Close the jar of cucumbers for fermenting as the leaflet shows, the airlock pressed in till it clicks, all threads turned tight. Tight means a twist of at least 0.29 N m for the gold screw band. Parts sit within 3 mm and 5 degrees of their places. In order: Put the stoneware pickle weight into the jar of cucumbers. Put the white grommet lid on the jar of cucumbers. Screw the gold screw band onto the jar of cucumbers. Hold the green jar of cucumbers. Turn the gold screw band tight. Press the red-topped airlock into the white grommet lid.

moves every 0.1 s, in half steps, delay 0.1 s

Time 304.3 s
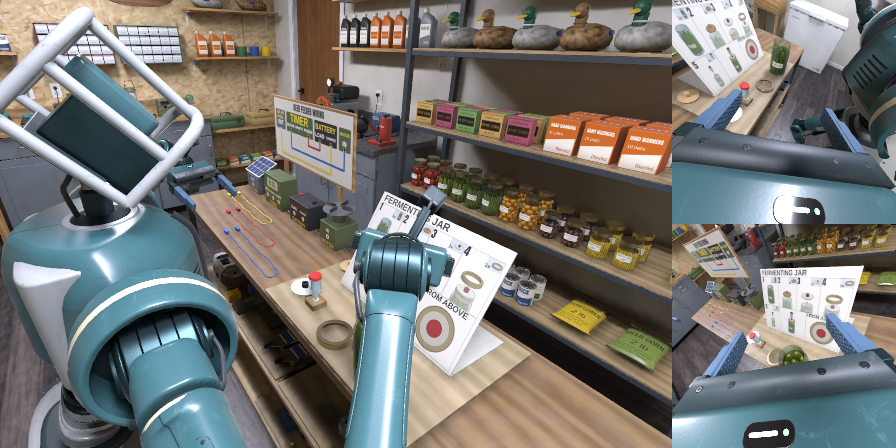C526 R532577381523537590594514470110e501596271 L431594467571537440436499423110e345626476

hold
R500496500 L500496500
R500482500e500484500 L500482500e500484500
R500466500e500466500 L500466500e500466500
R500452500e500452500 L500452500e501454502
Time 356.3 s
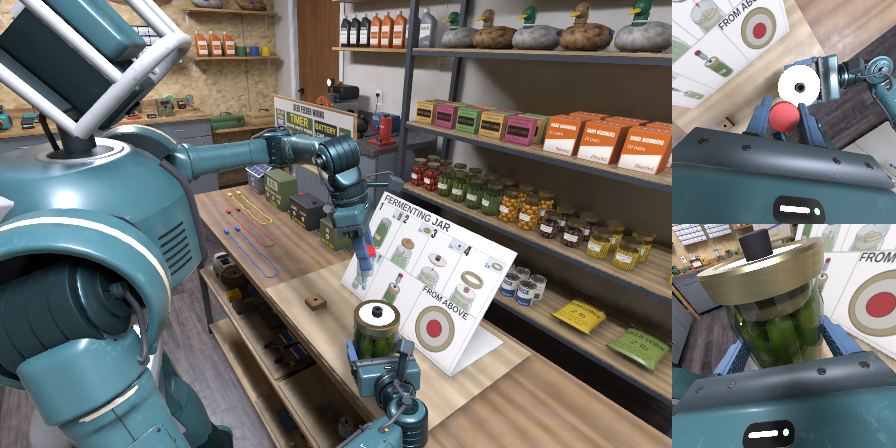C526 R526645400486517598599500514091e473629302 L521601403527596491470500405034e472562475

L524504453
L524504453
L517510467
L509516482
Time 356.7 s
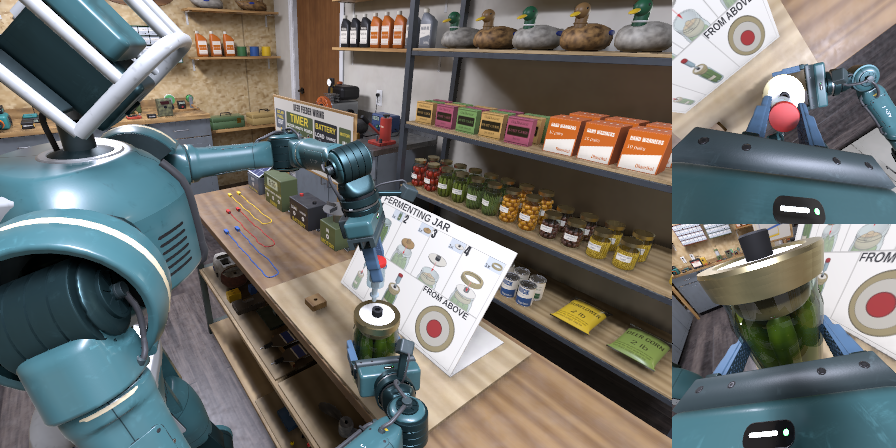C526 R526645400486517598599500514091e473629302 L525603394527596492470500405034e477562466

L503520493
L502520499
L500520500
L500522500
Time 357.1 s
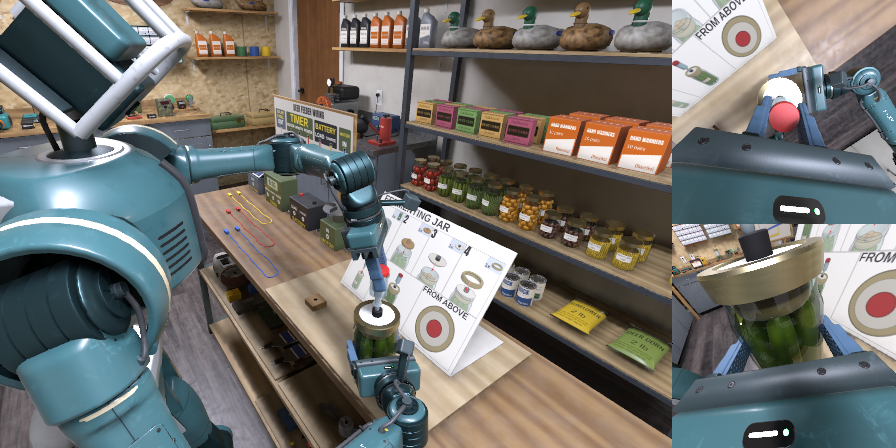C526 R526645400486517598599500514091e473629302 L526607394528596492470500404034e478564466

L499522498
L499520498
L499522498
L499528498
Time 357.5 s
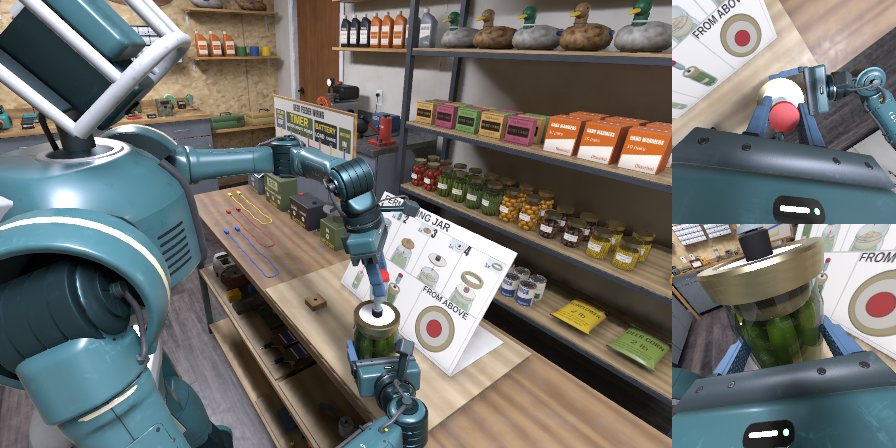C526 R526645400486517598599500514091e473629302 L526609393529595491470500404034e477565466

hold
hold
L496516498
L496508498
L496500498
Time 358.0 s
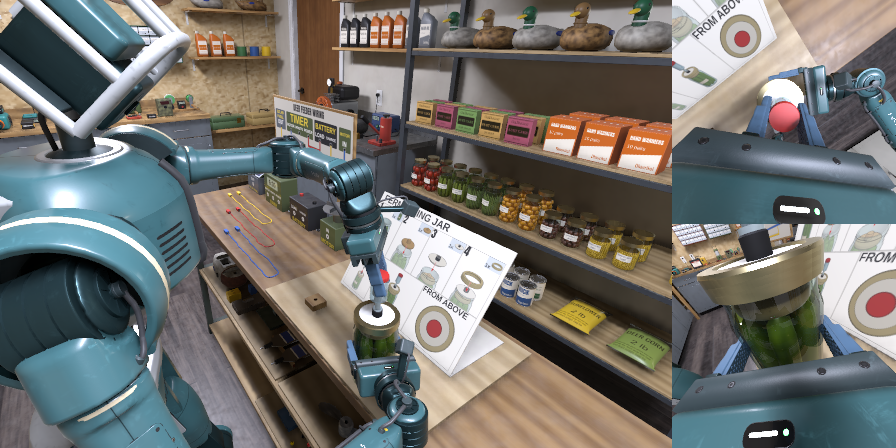C526 R526645400486517598599500514091e473629302 L526609394529595491471500404034e477565466

L496494498
L498492497501502502500
hold
hold
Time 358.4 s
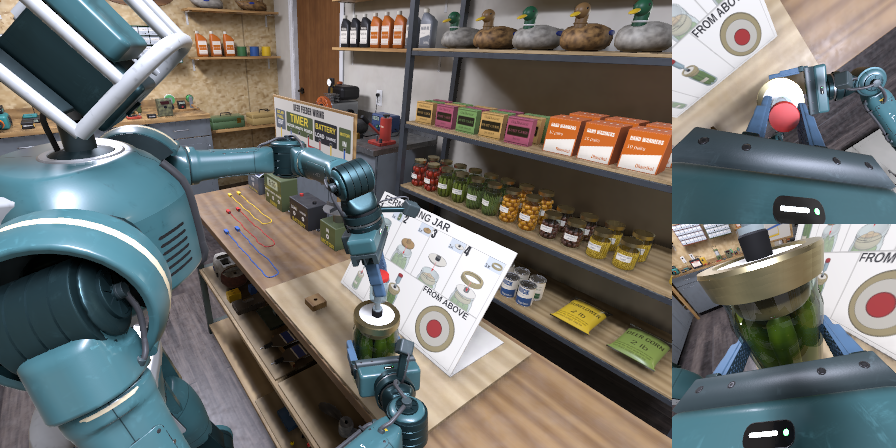C526 R526645400486517598599500514091e473630301 L526609393527596492470500405034e478565466

hold
L500500500500500500500
hold
hold
hold
L500500500
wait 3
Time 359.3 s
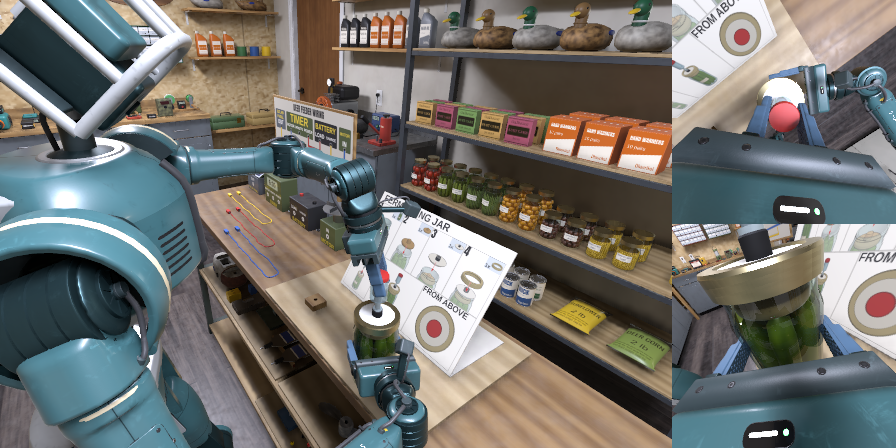C526 R526645400486517598599500514091e473629302 L526609394527596491470500405034e478565466

R500500500500500500519 L500500500500500500513
hold
hold
hold
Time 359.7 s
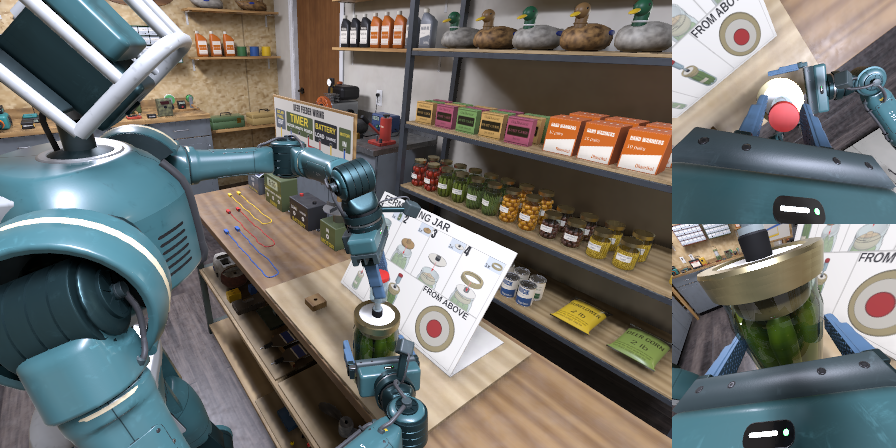C526 R526645400487517598599500514110e473629302 L526609393527596491470500405047e478565466

R501500494 L498494501
R504496473 L491472501
R507492449 L481448503
R511488430 L462436508
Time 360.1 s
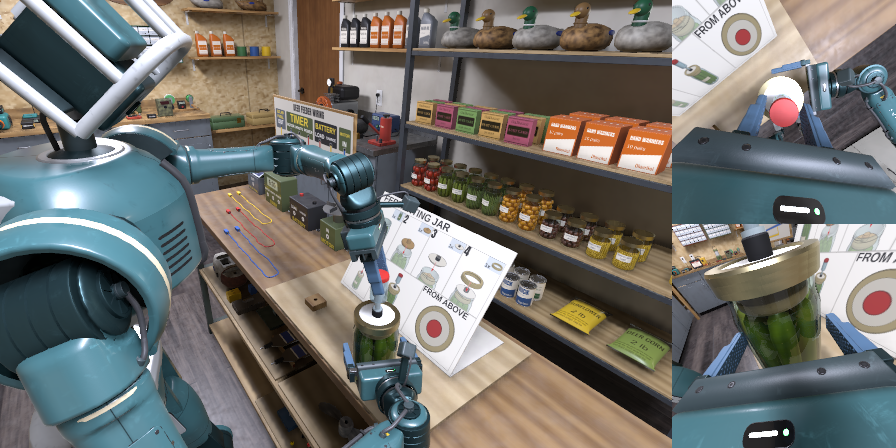C526 R527644394487517598599500514110e472629298 L524603394527596491470500405047e477563466

R512484422 L445442515
R514478416 L428458522
R513472419 L420474525
R510472436 L430486521
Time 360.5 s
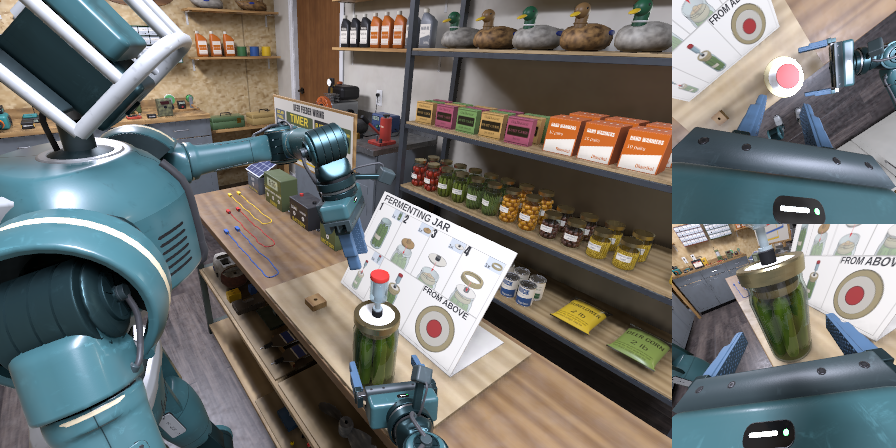C526 R530639378487517598599500513110e471625288 L510594398528596492470500405047e473558473

R507478457 L450494515
R504486478 L474498508
L491500504
hold
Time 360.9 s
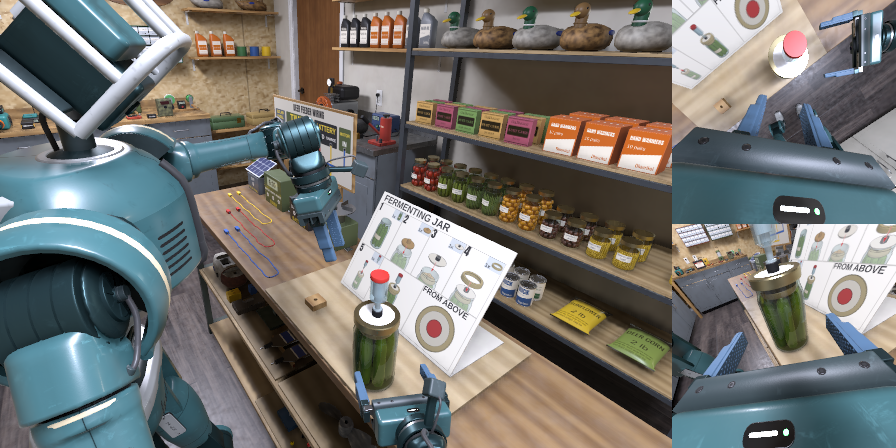C526 R530636372487517598599500514110e471623284 L504593400527596492470500405047e471558476

hold
hold
hold
hold
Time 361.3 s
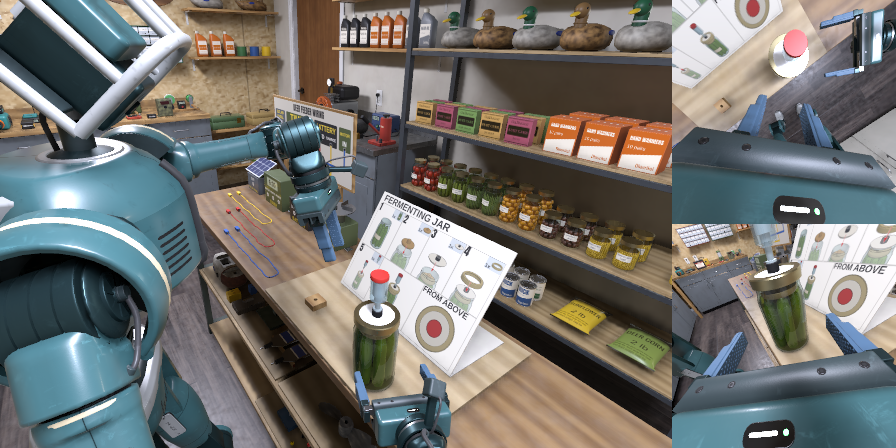C526 R530636372486517598599500514110e471623284 L503593400527596492470500405047e471558476

hold
hold
hold
